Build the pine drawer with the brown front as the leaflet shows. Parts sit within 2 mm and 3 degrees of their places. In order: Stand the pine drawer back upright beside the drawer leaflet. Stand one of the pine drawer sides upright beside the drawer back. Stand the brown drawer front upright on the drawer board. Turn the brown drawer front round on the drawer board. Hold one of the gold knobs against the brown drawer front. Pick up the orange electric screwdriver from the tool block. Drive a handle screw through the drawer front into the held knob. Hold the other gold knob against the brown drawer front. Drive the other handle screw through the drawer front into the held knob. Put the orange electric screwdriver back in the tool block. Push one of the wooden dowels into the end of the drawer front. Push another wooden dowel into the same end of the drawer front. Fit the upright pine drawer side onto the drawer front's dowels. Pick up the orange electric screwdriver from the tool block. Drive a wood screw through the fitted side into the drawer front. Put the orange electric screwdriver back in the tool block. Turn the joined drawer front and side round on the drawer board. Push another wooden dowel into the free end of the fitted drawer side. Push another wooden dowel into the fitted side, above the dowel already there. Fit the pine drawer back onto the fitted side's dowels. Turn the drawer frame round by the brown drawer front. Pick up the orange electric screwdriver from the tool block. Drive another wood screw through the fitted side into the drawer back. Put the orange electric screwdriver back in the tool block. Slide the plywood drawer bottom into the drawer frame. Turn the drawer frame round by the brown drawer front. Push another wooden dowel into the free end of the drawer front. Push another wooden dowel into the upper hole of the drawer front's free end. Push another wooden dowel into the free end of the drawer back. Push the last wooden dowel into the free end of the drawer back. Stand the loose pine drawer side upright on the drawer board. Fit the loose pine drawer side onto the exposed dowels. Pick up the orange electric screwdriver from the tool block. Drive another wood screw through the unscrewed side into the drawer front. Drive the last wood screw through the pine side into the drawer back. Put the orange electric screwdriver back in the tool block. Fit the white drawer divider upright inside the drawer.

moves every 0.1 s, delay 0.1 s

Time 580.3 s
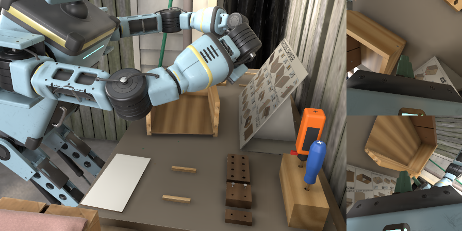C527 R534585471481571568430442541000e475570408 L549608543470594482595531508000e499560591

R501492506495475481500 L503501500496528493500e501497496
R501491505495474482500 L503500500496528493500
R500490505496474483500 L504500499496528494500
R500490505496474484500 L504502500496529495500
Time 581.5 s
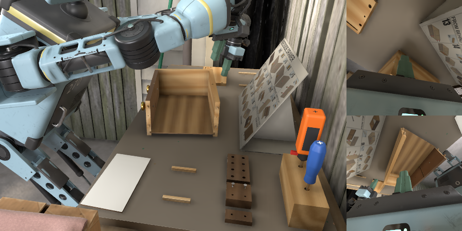C527 R533569476480595526422500438000e479547433 L554608543480598498535505407000e501560586

R496487503494471492500e493477514 L504506500498529498500
R497506502494474493500e497491500 L504508500498529498500
R497527502495477494500e502503486 L504509500498529498500
R499544500497486497500e505518479 L504511499498530498500
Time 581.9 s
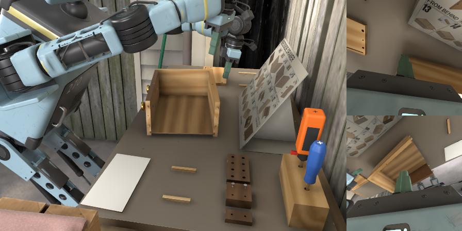C527 R531568478484598509453501412000e477539438 L555611543483598503493502400000e501561584

R500548500499495499500e505524480 L504510499498528498500
R500533500 L502507499499517499500
R500511500501500500500
hold
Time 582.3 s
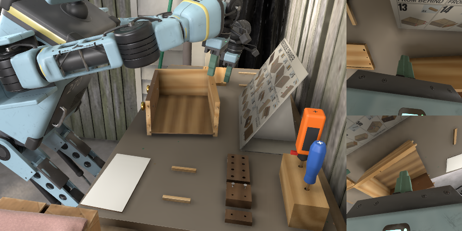C527 R531584477485599506461500408000e478546431 L557614542486599506462500408000e502562584

L500500500500500500500
hold
hold
hold
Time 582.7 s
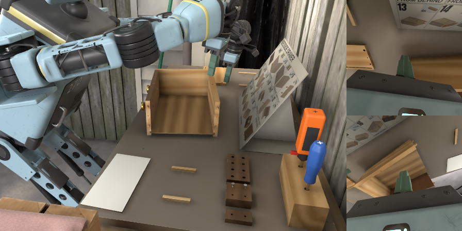C527 R531584477485599507461500408000e478547431 L557614542486599506461500408000e502562584

B500502501
B501506502
B501511504
B502515506
B503519508
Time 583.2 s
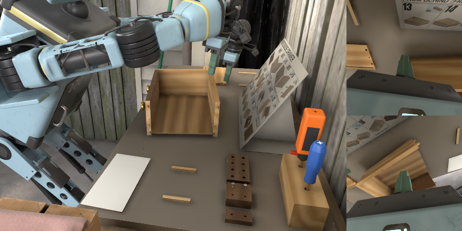C527 R532584480485599507462501408000e480547433 L557614545486599506462500407000e502562586

B503522509
B503526510
B504529512
B504532513
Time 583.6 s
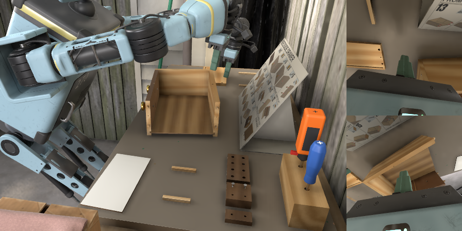C527 R536584493485599506464500407000e484547445 L559614559486599506465500406000e503562598

B504534514
B504536514
R499500501 B505537515
B505538516
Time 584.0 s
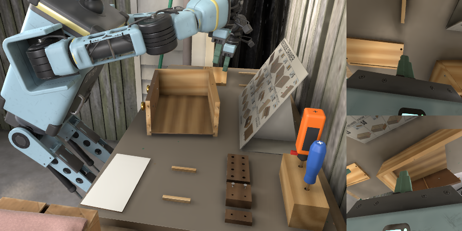C527 R540584513485599506468500405000e491547463 L561614580486599505468500405000e503562617

B505538516
B505538515
B505538515
B504537515
